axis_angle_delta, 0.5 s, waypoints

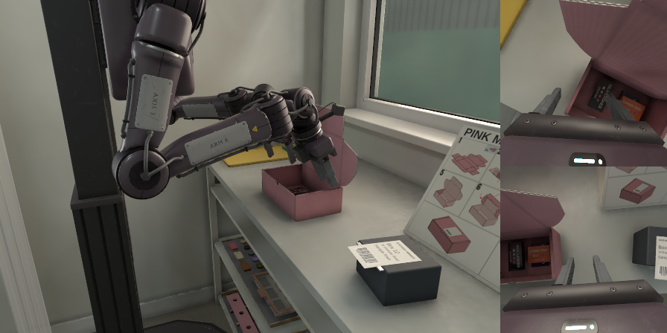R 417 -201 152, 43 -1 -90, 0 -100 1, 35. L 431 102 120, 33 14 -93, 38 -92 -1, 86. Base. Camera -40 -933 477, 31 89 -32, 94 -34 -3

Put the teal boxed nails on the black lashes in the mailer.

right position: 0.0 0.0 0.0; rotation: -0.98 -0.08 -0.18 0.1
left position: 0.6 19.7 -0.9; rotation: 0.05 -0.04 1.00 32.3
base: 0.0 0.0 0.0
